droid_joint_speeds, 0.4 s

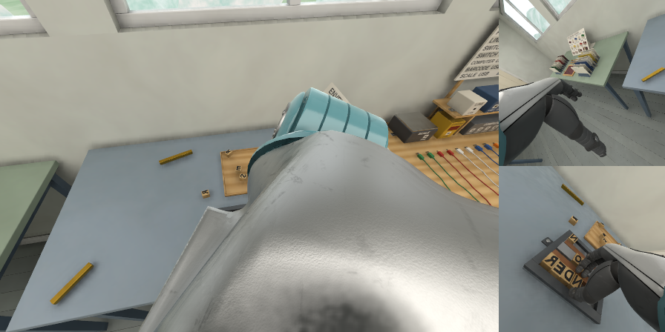R joints 16 51 -95 127 -8 -107 149, 149 -278 38, 0 0 -100, 51 -86 0, 32, tips 14 24 125, 24 70 125, 7 71 125. L joints 34 50 -7 132 52 -107 37, 407 309 380, 0 0 -100, -100 0 0, 96, tips 15 12 123, 21 -106 124, 4 -106 125. Torso joints 494. Base. Head -70 51. Camera 48 -72 686, 22 -60 -77, -94 -34 0

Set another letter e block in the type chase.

[0.01, 0.05, 0.02, 0.15, 0.01, -0.10, -0.04, 0.66, 0.001, -0.003, 0.000, 0.000, 0.000, 0.000, 0.000, 0.000, 0.000, 0.00, 0.00, 0.00, 0.00, 0.00, 0.00, 0.00, 0.00, 0.000, 0.000, 0.000, 0.000, 0.000, 0.000, 0.000, 0.000, 0.000, 0.000, 0.000, 0.000, 0.000, 0.00, 0.00]
